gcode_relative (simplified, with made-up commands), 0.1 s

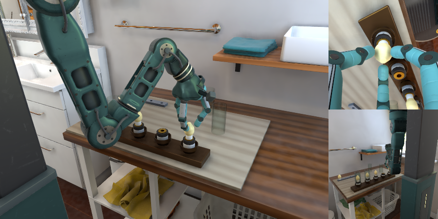R 351 -167 139, 0 -1 -100, -61 79 0, 30, tips 0 -24 151, 19 11 152, -20 12 152. Base. Camera -256 -492 528, 74 51 -44, 55 -84 -4

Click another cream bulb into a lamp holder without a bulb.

G91 G1 X4.2 Y8.2 Z12.2 A0.0 B0.0 C2.0 S40.7
